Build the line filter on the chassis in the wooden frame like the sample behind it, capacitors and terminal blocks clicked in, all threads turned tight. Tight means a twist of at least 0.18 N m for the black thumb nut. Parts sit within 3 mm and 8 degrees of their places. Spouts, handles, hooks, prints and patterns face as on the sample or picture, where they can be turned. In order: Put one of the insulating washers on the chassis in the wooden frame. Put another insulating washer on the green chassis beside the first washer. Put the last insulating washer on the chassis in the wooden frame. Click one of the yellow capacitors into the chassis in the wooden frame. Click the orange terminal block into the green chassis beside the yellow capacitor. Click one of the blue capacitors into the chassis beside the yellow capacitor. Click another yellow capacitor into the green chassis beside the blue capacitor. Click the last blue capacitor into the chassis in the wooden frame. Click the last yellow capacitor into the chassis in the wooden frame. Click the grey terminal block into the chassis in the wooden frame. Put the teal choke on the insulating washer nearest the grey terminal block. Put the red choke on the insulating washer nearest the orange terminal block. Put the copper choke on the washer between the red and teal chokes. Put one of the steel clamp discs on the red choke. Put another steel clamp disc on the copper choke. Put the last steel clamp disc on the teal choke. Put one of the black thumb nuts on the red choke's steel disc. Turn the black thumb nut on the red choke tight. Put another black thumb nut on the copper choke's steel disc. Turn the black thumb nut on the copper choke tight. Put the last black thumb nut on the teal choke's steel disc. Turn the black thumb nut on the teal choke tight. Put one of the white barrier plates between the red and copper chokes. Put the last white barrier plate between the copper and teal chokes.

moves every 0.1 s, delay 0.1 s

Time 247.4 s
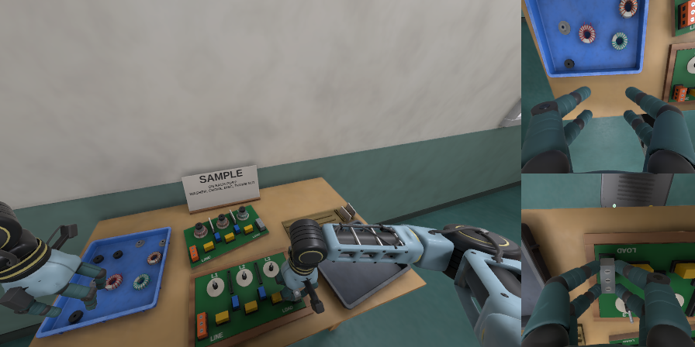C536 R524635302500600500404500472013t519485630i519514630m481515630r481485630e600579293 L407604286500600500598500518045t519530631i519470631m481470631r481531631e373555218

hold
hold
hold
R502500499
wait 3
R500500500
R500501500
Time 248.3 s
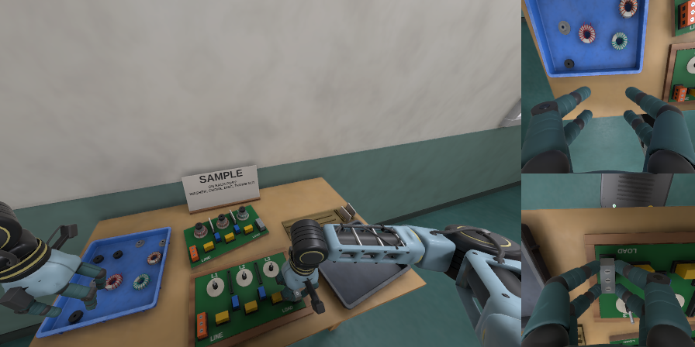C536 R524635302500600500404500472013t519485630i519514630m481515630r481485630e600579293 L407604286500600500598500518045t519530631i519470631m481470631r481531631e373555218

R501502500
R501503499
R501504499
R500504499
R500504499
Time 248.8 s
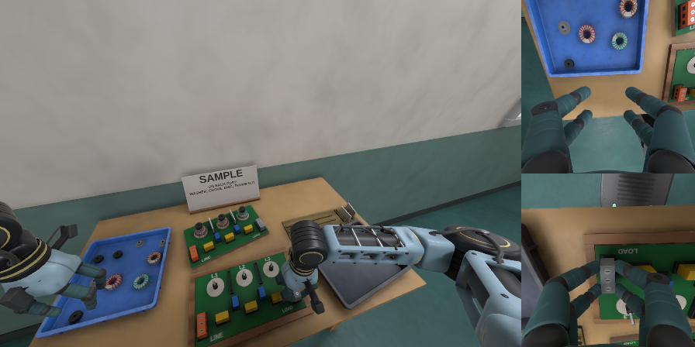C536 R524636302500600500404500473013t519485630i519514630m481515630r481485630e600579293 L407604286500600500598500518045t519530631i519470631m481470631r481531631e373555218

R501503499
R501502499
hold
hold
hold
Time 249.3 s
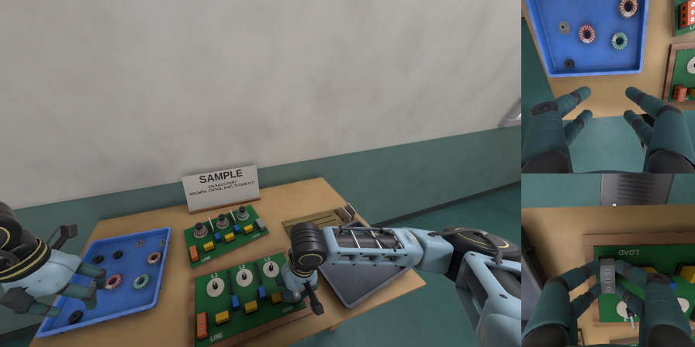C536 R524637302500600500404500472013t519485630i519514630m481515630r481485630e600580293 L407604286500600500598500518045t519530631i519470631m481470631r481531631e373555218

R500502499t500525487i500462474m500462474r500539473
R500505499t500527485i500460471m500460471r500541470
R501507499m500460470
R501510499m500460470
R501513500
R501515500t500527485i500460470m500460471
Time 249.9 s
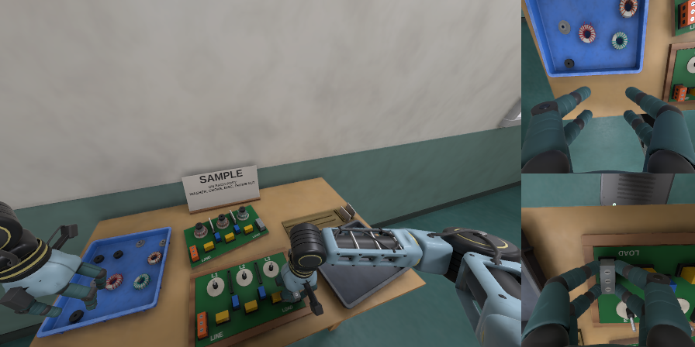C535 R524638302500600501404500472012t519485629i519513630m481514630r481486630e600580293 L407604286500600500598500518045t519530631i519470631m481470631r481531631e373555219

R501516500
R501516500
R501513500
R501509500
R501505500
R501502500
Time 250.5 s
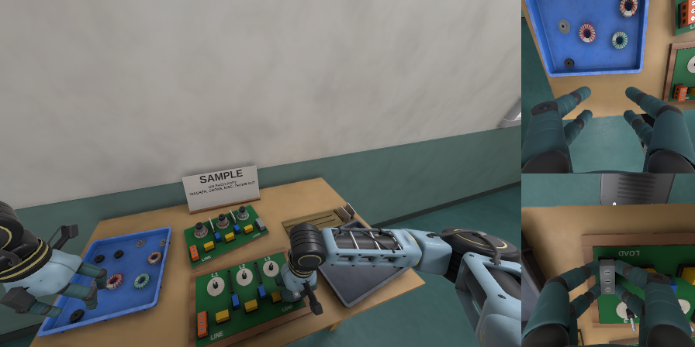C535 R524638303500600501404500472012t519485629i519513630m481514630r481486630e600580294 L407604287500600500598500518045t519530631i519470631m481470631r481531631e373555219

hold
R501502499
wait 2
R501500500
R501498500
R501497500e499497502
Re499497502
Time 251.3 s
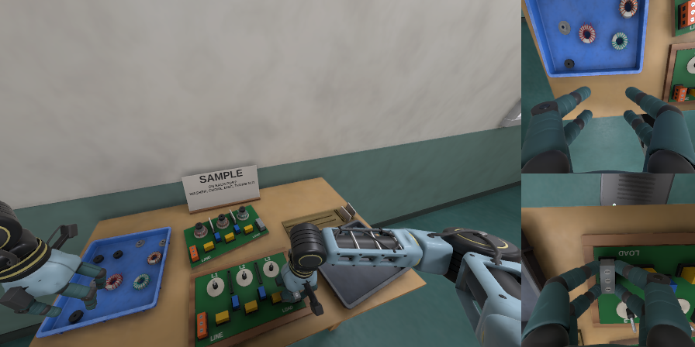C536 R524638302500600500404500472012t519485629i519513630m481514630r481486630e600580293 L407603286500600500598500518045t519530631i519470631m481470631r481531631e373555218

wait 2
Rt500521490i500467480m500467480r500533480
Rt500508497i500488495m500488495r500512495
Rt500499500i500501500m500501500r500499500
Rt500498500i500502500m500502500r500498500
hold
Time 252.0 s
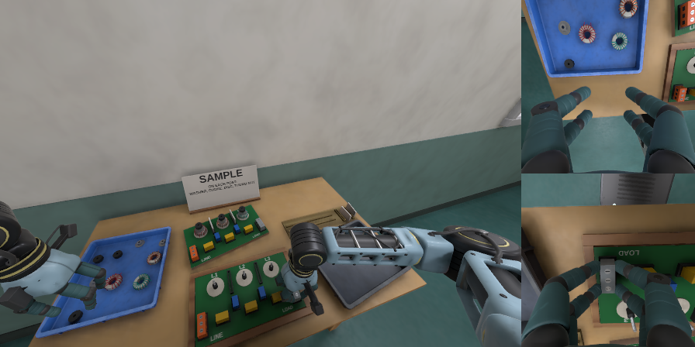C536 R524637302500600500404500472015t519484630i519515631m481516630r481485630e600579293 L407603286500600500598500518045t519530631i519470631m481470631r481531631e373555218

R500499499
Ri500499499
hold
R501499499
R501493499
R501485499
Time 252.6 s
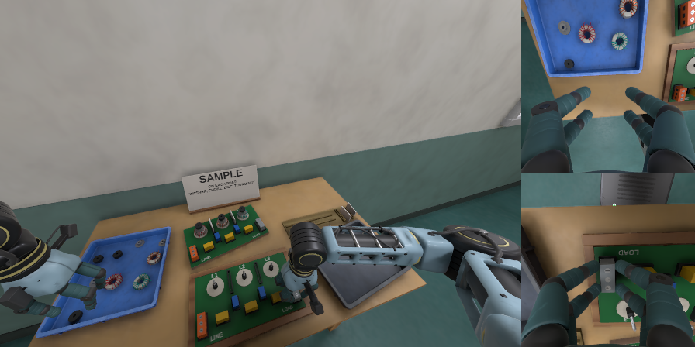C536 R524637302500600500404500472018t519482630i519517630m481517630r481483631e600579293 L407603286500600500598500518045t519530631i519470631m481470631r481531631e373555218

R500472499
R501460500t500501500i500502500m500501500r500499500
R505452503t500499501i500503501m500502500r500498500
R510448507t500498501i500503501r500497500
R520448516i500503501m500502501
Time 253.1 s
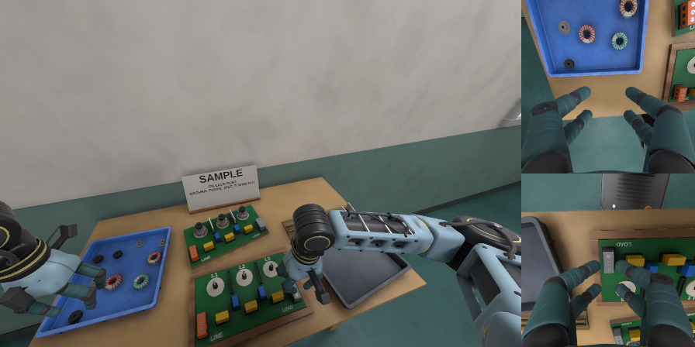C536 R525622303499600500404500472020t519482630i519518630m481518630r481482630e601575294 L407603286500600500598500518045t519530631i519470631m481470631r481531631e373555218

R530451525t500498501r500498501
R539461533
R545472537m500501500
R548484540
R548493540
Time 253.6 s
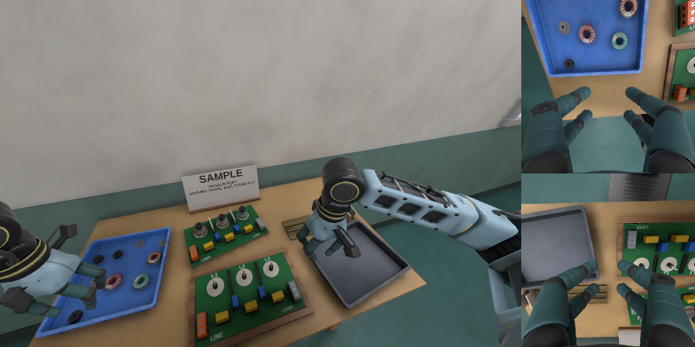C536 R539604315499600500404499472024t519480631i519520631m481520631r481479631e609565289 L407603286500600500598500518045t519530631i519470631m481470631r481531631e373555218

R545498537
R540500533e508493489
R531500525
R521500517
R511501508
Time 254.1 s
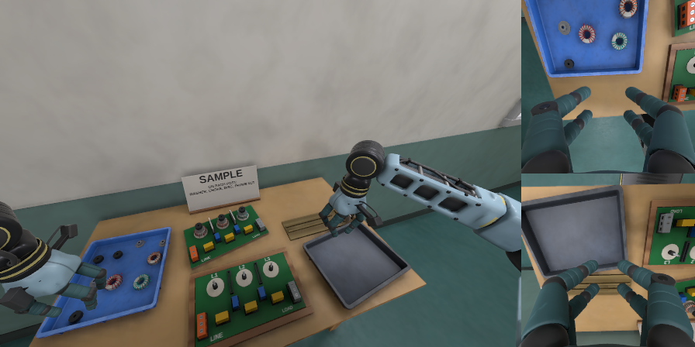C536 R557603330499600500404499472024t519480631i519520631m481520631r481479631e614563282 L407604286500600500598500518045t519530631i519470631m481470631r481531631e373555218

hold
hold
hold
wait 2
B503497500
B510488501
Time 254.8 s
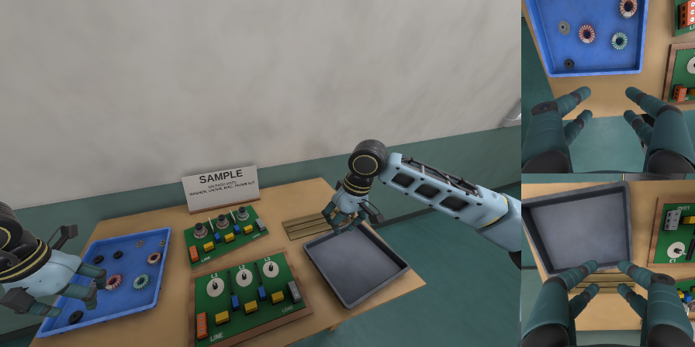C536 R558604331500600500404500472024t519480631i519520631m481520631r481479631e615563281 L407604286500600500598500518045t519530631i519470631m481470631r481531631e373555218

B517479502
R504502503 B519477502
B513484501
hold
hold
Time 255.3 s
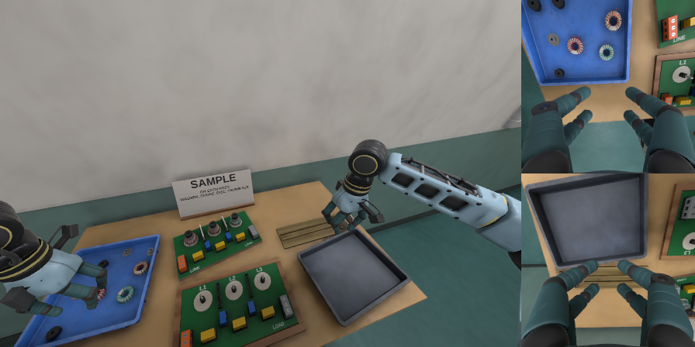C536 R558604331499600499404499473024t519480631i519520631m481520631r481479631e613562279 L407604286499600499598501518045t519530631i519470631m481470631r481531631e371555216

hold
hold
hold
hold
hold
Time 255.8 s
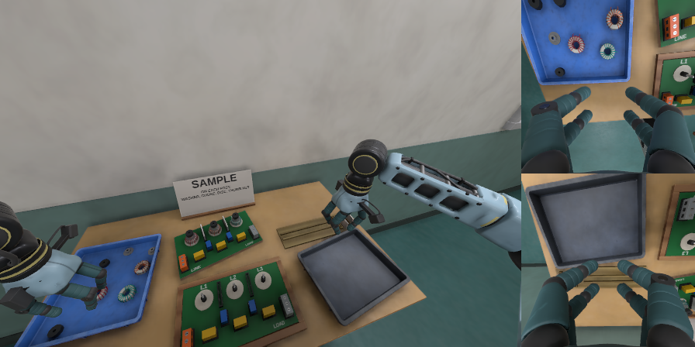C535 R558604332500600500404500473024t519480631i519520631m481520631r481479631e615563282 L407604286500600500598500518045t519530631i519470631m481470631r481531631e373555219

hold
hold
hold
hold
L500505502500494500500i500501500m500501500r500499500
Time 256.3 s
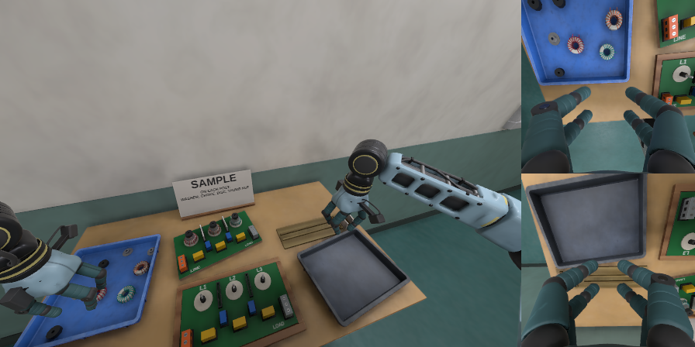C536 R558603331500600500404500472024t519480631i519520631m481520631r481479631e615563281 L407604286500600500598500518045t519530631i519470631m481470631r481531631e373555218

L499511505500487500500t500496500i500507499m500507499r500493499
L497522511500473500500t500500501i500501500m500501500r500499500
L495532517500460500500t500495499i500508499m500508499r500492499
L494540522500449500500t500501500i500498500m500498500r500502500e499498522
L493544525501443501500i500498501m500498501e501498526
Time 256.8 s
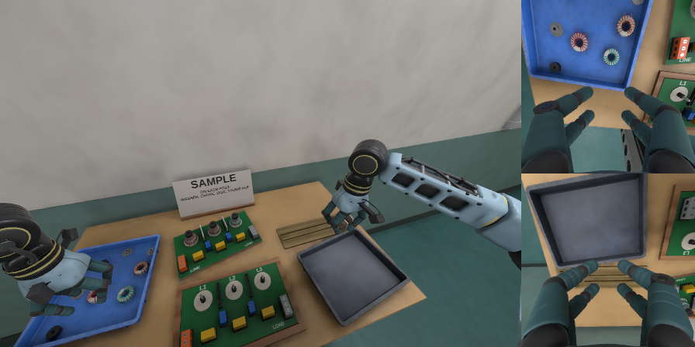C536 R558604331500600500404500472024t519480631i519520631m481520631r481479631e615563281 L407611290500600499589500545039t519528631i519473630m481473630r481527631e373554222

L494545524501443501500i500496501m500496501r500504501e501502527
L494541522501447501500
L496532516501459500500
L497522511501472500500
L499512505501485500500
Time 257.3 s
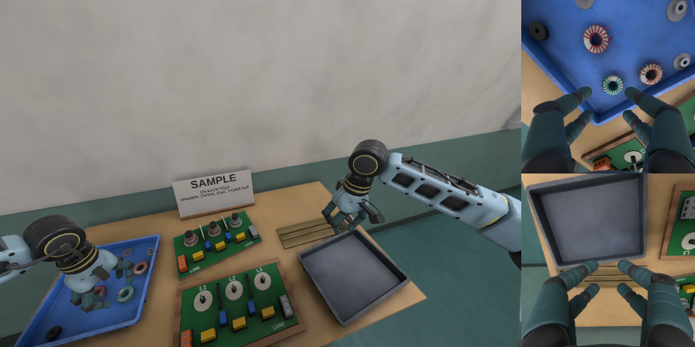C536 R558604331500600500404500472024t519480631i519520631m481520631r481479631e615562281 L404629300500600499530501595042t519529631i519471631m481471631r481529631e374554233

hold
L500501500
hold
hold
L500507500501501500500
L500515500
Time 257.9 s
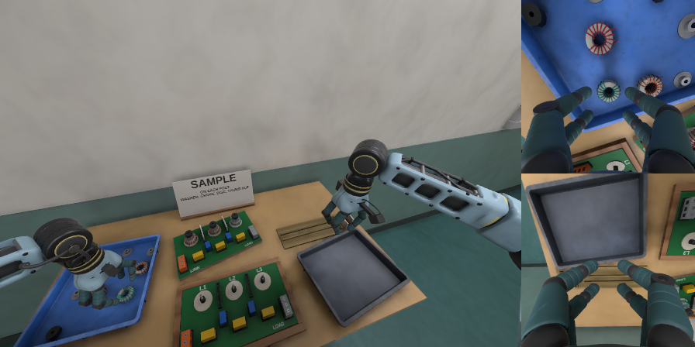C536 R558604331500600500404500472024t519480631i519520631m481520631r481479631e615562281 L403632302500600499517501599042t519529631i519471631m481471631r481529631e374554235

L500520500
L500520499
L500517499
L500513499
L500508499
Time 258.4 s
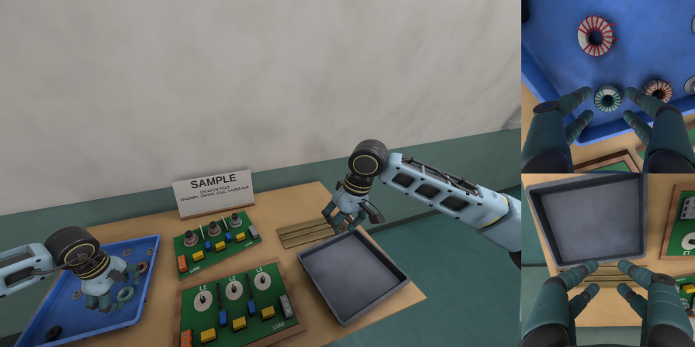C536 R558604331500600500404500472024t519480631i519520631m481520631r481479631e615562281 L403640302500600500518500598042t519529631i519471631m481471631r481529631e374556237

L501505499
hold
L500501499
L500500499500501501500
Lt500488500i500512500m500512500r500488500
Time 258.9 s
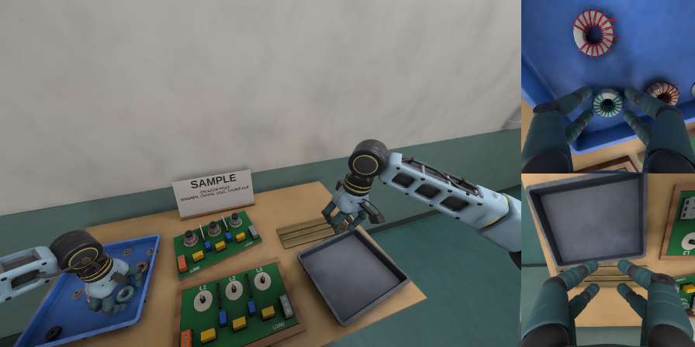C536 R558604331500600500404500472024t519480631i519520631m481520631r481479631e615562281 L403642302500600500518500598042t519529631i519471631m481471631r481529631e374556238

hold
Lt500489500i500511500m500511500r500488500
Lt500498499i500506498m500506498r500494498
Lt500493497i500513495m500513495r500488495
Lt500488494i500520491m500520491r500481491
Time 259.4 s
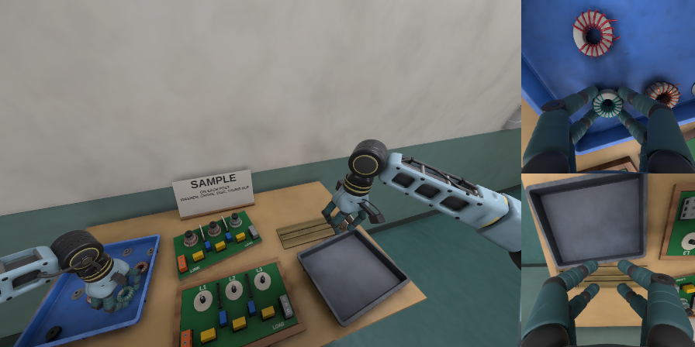C536 R558604331500600500404500472024t519480631i519520631m481520631r481479631e615562281 L403642302499600500519500598025t519521631i519479632m481479632r481521632e374556238

Lt500488495i500518492m500519492r500482492
L500499499i500517493
Lm500517493
Lt499490497r500483494
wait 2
L500495499
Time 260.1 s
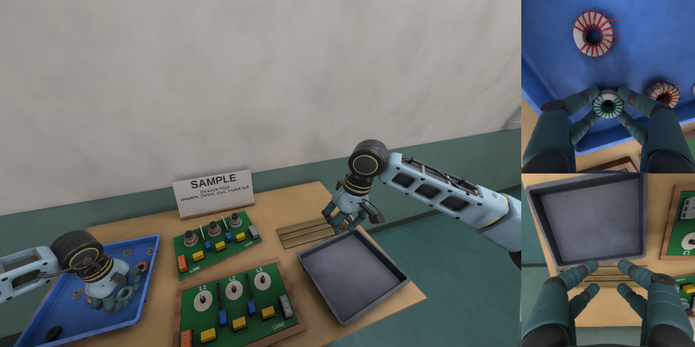C536 R558604331500600500404500472024t519480631i519520631m481520631r481479631e615562281 L403642302499600500519500598023t519519630i519481630m481481631r481520630e375556238

L501489499
L506479500500501500500
L513470500500504500500
L525465501500508500500
L538464503500512500500e505486516
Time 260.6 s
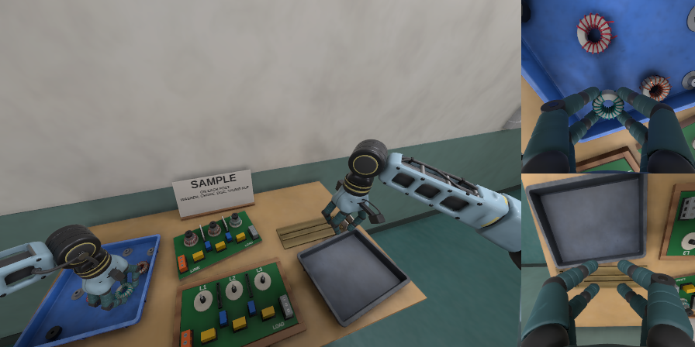C536 R558604331500600500404500472024t519480631i519520631m481520631r481479631e615562281 L405636302499600500520500598023t519519630i519481630m481481631r481520630e374555237

L549471504500516500500e508485526
L557480504500518500500e513485536
L560489504500519499500e518488542
L561495504499520499500
L561499505500520499500
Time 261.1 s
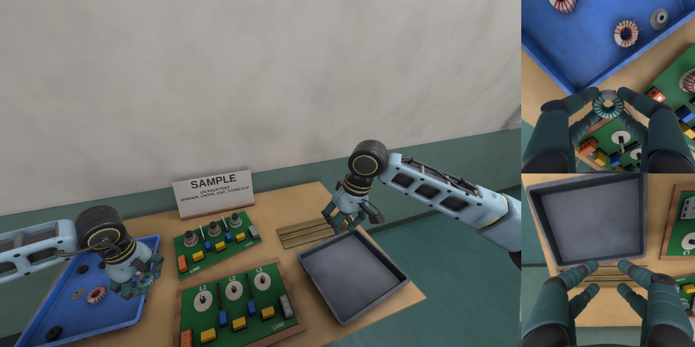C536 R558604331500600500404500472024t519480631i519520631m481520631r481479631e615563281 L426625304499600500542500591023t519519630i519481630m481481631r481520630e378550248

L562500505500520499500
L562501504500520499500
L562500504500520499500e538496544
L562500504500520499500
L561500505500519499500
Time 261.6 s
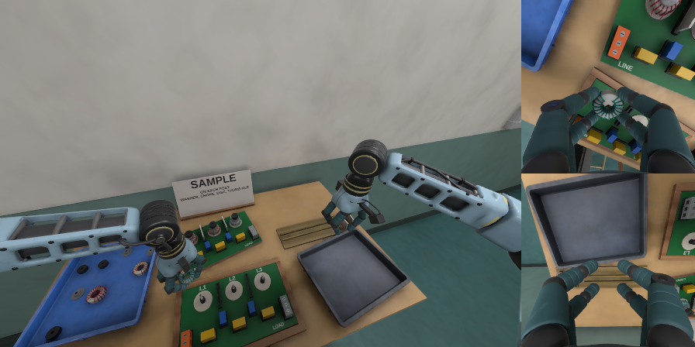C536 R558604331500600500404500472024t519480631i519520631m481520631r481479631e615562281 L453625306499600500568501573023t519519630i519481630m481481631r481520630e391547268

L561500505500519499500
L561500505500520499500
L562500505501520499500
L561501505501520499500
L557503504501518499500
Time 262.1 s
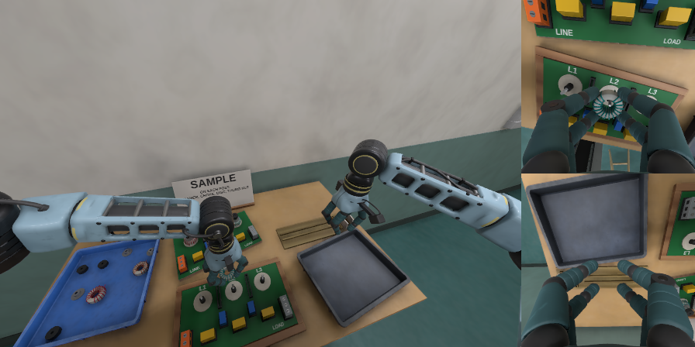C536 R558604331500600500404500472024t519480631i519520631m481520631r481479631e615562281 L480625308499600499587502550023t519519630i519481630m481481631r481520630e412548283

L550507503500516499500
L537509503500512498500
L524510502501508498500
L512507501501504499500
hold
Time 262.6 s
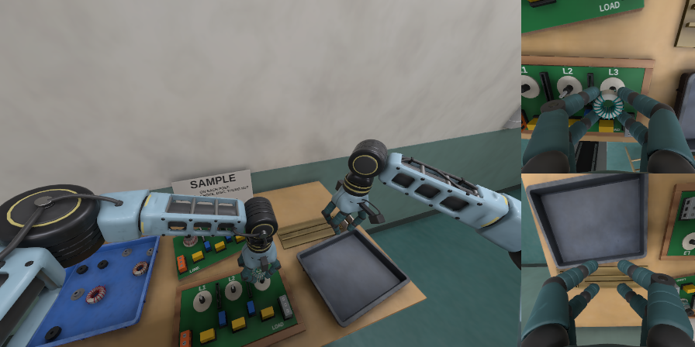C536 R558604331500600500404500472024t519480631i519520631m481520631r481479631e614562281 L500628310499600499596501529023t519519630i519481630m481481631r481520630e429552289

hold
hold
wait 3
L498499499
hold
hold
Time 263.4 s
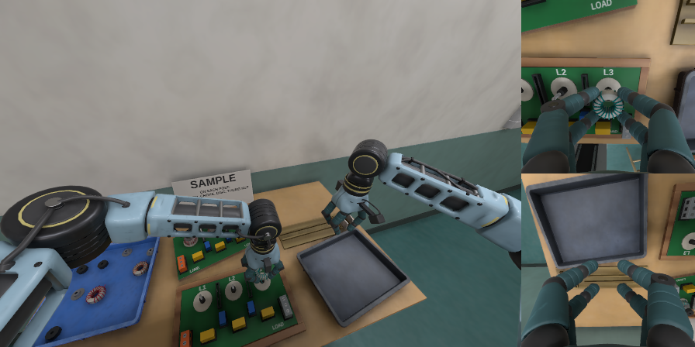C536 R558604331500600500404500472024t519480631i519520631m481520631r481479631e614562281 L501629310499600500596501528023t519519630i519481630m481481631r481520630e431552290

hold
L500502498
L501505498500499499500
L501510498
L500513498e504505501
L499515499500499500500e505505501
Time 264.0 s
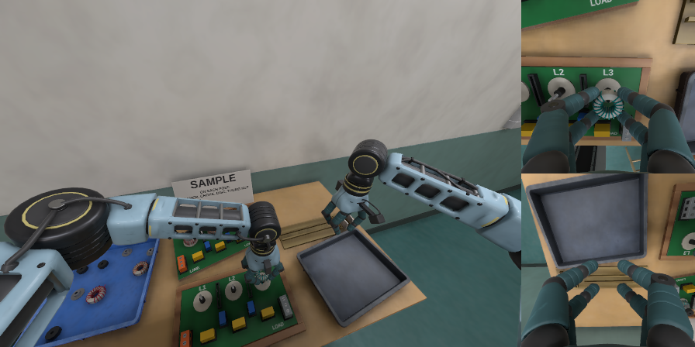C536 R558604331500600500404500472024t519480631i519520631m481520631r481479631e614562281 L502631310500600500596500529023t519519630i519481630m481481631r481520630e431553290

L499516499
L499516499
L500514499
L499511499
L499508499
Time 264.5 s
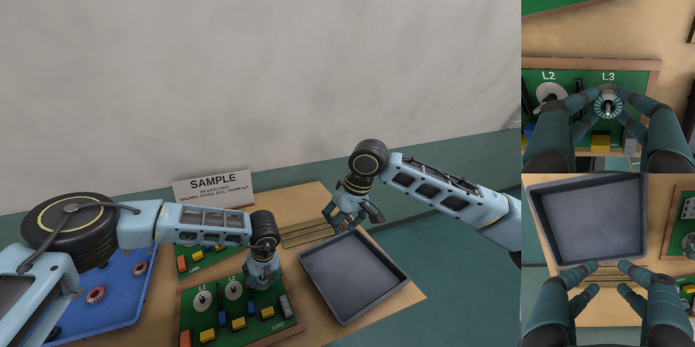C536 R558603331500600500404500472024t519480631i519520631m481520631r481479631e614562281 L502638310500600500596500529023t519519630i519481630m481481631r481520630e433556290

hold
Lt500492497i500514495m500515494r500486495
Lt500494498i500511496m500512496r500489496
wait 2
Lt500497499i500506498m500506498r500494498
Lt500499500i500501500m500500499r500499500
Lt500502500i500498500m500498500r500502500
Lt500503500i500497500m500497500r500503500
Li500498500r500502500
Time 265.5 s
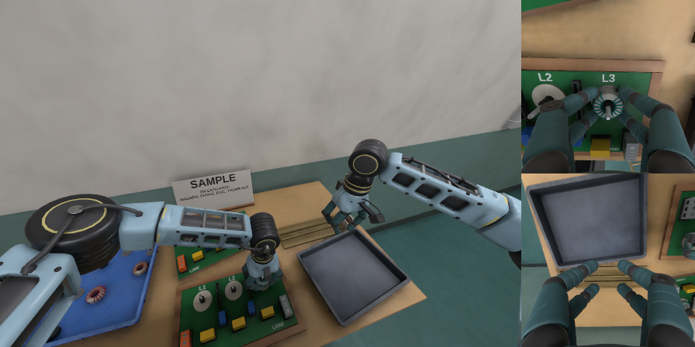C536 R558603331500600500404500472024t519480631i519520631m481520631r481479631e614562281 L502639310500600500596500529027t519522630i519479631m481478630r481522631e433557290

Lm500499500
Lt500502500i500497500m500497500r500502500
Lt500501500i500498500m500498500
hold
Lt500501500i500498500m500498500r500502500
hold
Lt500502500i500498500
L500496499t500502500
L500490499t500501501
L499480499
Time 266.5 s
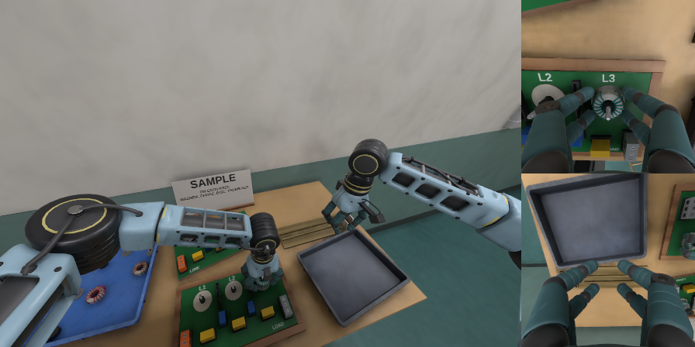C536 R558603331500600500404500472024t519480631i519520631m481520631r481479631e614562281 L502639310500600500596500529036t519526630i519474631m481474631r481526631e433557290

L499469499
L495466498500499500500t500503500i500497500m500497500r500503500
L490471498500497500500
L478481497500493500500
L463490497500488500500
